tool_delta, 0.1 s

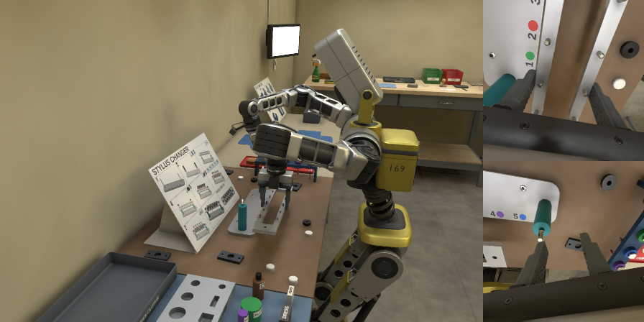R 81 549 1526, 26 97 3, -12 0 99, 46. L 115 614 1222, -1 100 0, 96 0 -27, 72. Base. Camera 707, 0 35 94, 100 0 0

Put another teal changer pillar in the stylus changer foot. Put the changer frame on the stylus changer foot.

R510546520497510484500 L525475464500500500490 B500500500
